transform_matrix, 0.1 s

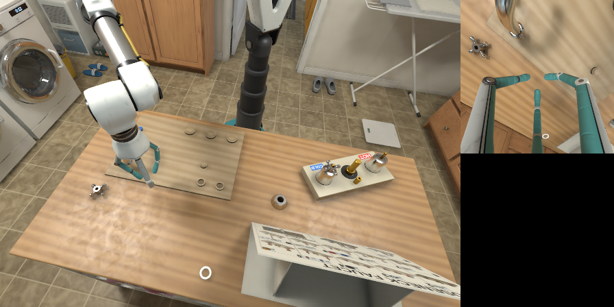R 344 -688 85, 0 2 -100, 56 83 2, 36, tips 0 -24 199, 21 12 199, -21 12 199. Base. Camera 756 -696 698, -47 35 -81, 55 84 5
matrix: -0.831 0.556 0.003 0.344 0.556 0.831 0.022 -0.688 0.009 0.020 -1.000 0.085; gripper: 0.036; thumb: 0.000 -0.024 0.199; index: 0.021 0.012 0.199; middle: -0.021 0.012 0.199
base: 0.000 0.000 0.000

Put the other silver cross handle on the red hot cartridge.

matrix: -0.872 0.489 -0.001 0.308 0.489 0.872 0.010 -0.756 0.006 0.008 -1.000 0.078; index: 0.021 0.013 0.199; middle: -0.021 0.013 0.199
